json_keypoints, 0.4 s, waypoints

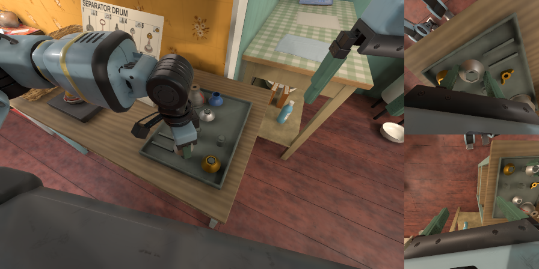R 431 -170 278, 0 0 -100, 0 100 0, 110. L 419 118 66, 1 0 -100, 82 57 1, 56. Base. Camera 206 16 436, 57 13 -81, 22 -98 0
{"right": {"points": [431.1, -169.8, 398.2, 430.8, -234.8, 278.2, 430.8, -104.8, 278.2]}, "left": {"points": [417.8, 117.8, 185.8, 450.1, 140.1, 66.1, 387.5, 96.4, 65.4]}, "base": [0.0, 0.0, 0.000]}

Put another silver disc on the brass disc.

{"right": {"points": [430.5, -169.5, 400.1, 430.6, -234.4, 280.0, 430.5, -104.4, 280.1]}, "left": {"points": [438.6, 185.0, 244.9, 468.4, 205.8, 125.3, 410.6, 165.4, 124.6]}, "base": [-0.1, 0.1, 0.000]}
